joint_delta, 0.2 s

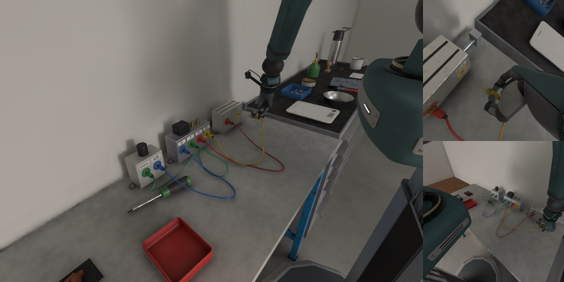R joints 47 64 95 12 64, 437 -348 53, 29 48 -83, -23 -80 -55, 1, tips 18 35 105, 19 57 108, 7 45 63. Torso joints 858. Base. Camera 248 514 504, 35 -76 -54, -91 -41 -2

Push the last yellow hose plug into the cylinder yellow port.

R486533438525514499t504519489i504480486m500500501 B500500500
